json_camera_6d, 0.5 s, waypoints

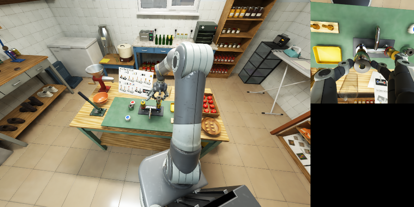R 33 -48 908, -4 65 76, -99 -10 4, 47, tips 0 -37 176, 30 103 173, 0 34 178, -30 101 174. Base. Head -19 49. Camera 896, 0 -66 -75
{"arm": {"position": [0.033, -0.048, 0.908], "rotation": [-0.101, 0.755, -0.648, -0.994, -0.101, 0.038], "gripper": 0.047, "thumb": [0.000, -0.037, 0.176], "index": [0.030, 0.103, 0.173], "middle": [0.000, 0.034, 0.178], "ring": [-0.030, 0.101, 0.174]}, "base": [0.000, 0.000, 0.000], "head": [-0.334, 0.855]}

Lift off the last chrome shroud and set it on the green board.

{"arm": {"position": [-0.039, -0.060, 0.883], "rotation": [-0.102, 0.752, -0.651, -0.994, -0.100, 0.040], "gripper": 0.032, "thumb": [0.000, -0.027, 0.173], "index": [0.030, 0.108, 0.170], "middle": [0.000, 0.016, 0.173], "ring": [-0.030, 0.098, 0.175]}, "base": [0.000, 0.000, 0.000], "head": [-0.332, 0.857]}
